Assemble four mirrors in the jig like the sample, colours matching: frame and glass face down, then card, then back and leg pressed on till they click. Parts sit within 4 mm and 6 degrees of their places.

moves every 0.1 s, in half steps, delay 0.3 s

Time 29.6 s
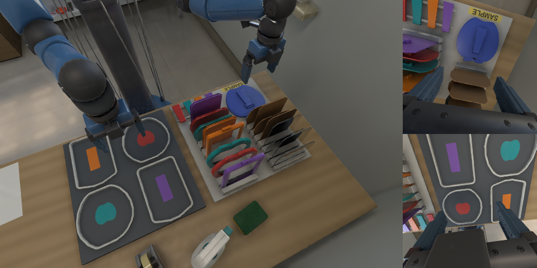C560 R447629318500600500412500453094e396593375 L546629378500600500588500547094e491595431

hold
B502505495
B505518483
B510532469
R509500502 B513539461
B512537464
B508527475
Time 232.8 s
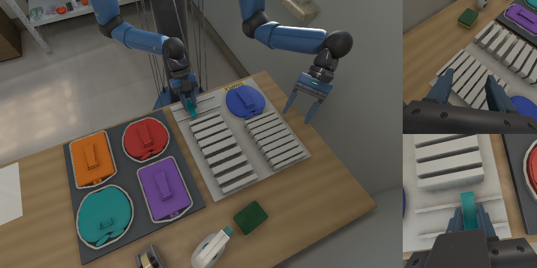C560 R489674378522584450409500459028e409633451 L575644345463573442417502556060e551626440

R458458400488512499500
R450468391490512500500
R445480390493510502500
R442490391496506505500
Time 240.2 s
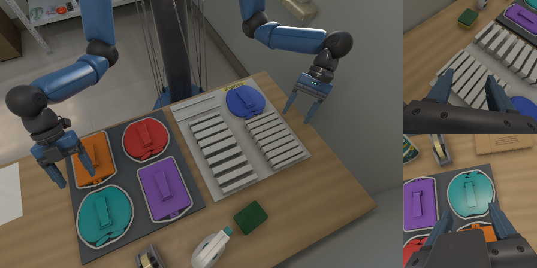C560 R414643295524581447409500459070e415625400 L574644345463573442417502556060e551626440

hold
hold
hold
hold
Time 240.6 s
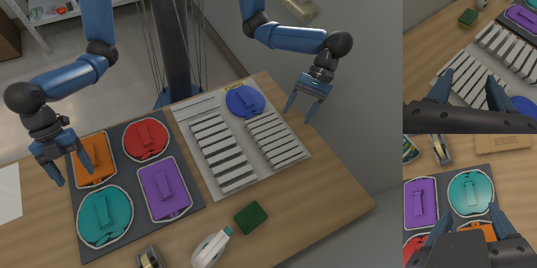C560 R414643296524581447409500459070e415625400 L575644345463573443417502556060e551626440

hold
hold
hold
R500498503
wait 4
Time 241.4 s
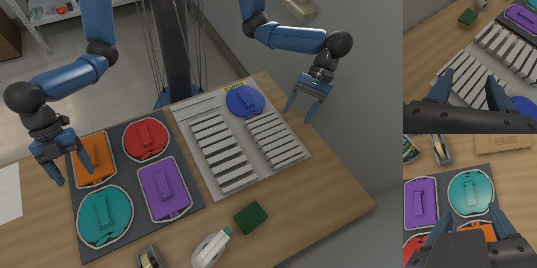C560 R414642296524581447409500459070e415625400 L575644345463573442417502556060e551626440

hold
hold
R500500500
hold
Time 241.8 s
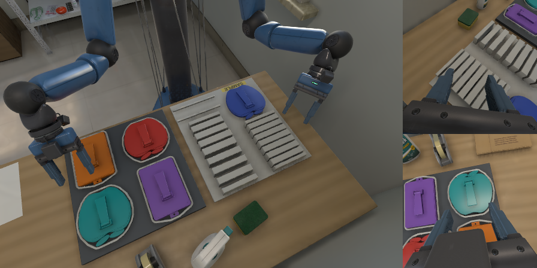C560 R414642296524581447409500459070e415625400 L575644345463573442417502556060e551626440

hold
hold
hold
hold
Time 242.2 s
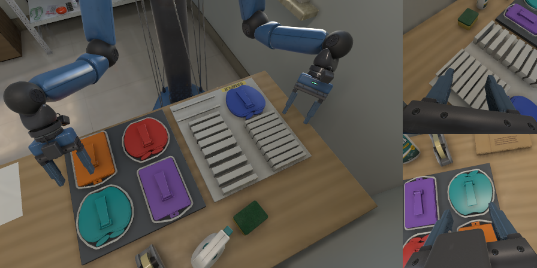C560 R414643296524581447409500459070e415625400 L575644345463573442417502556060e551626440

done
